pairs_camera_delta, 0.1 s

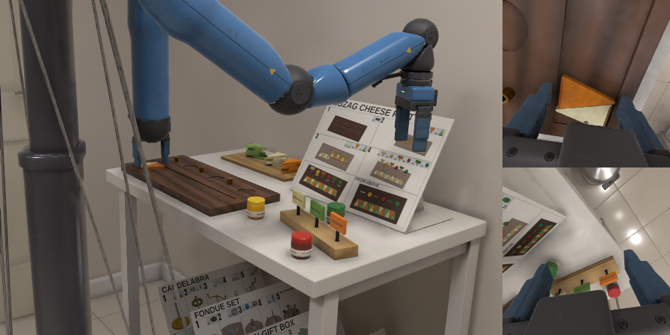R 349 -59 1309, -2 96 26, 13 26 -96, 94. L -312 -20 1869, -3 96 27, -79 15 -60, 85. Base. Camera 520, 2 -96 -26

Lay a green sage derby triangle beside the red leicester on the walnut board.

R: position x=+0 y=+0 z=+0 | L: position x=+22 y=-17 z=+8 rotation rx=+0.1 ry=-5.9 rz=-1.6 | base forward=+0 left=+0 turn_left=+0.0
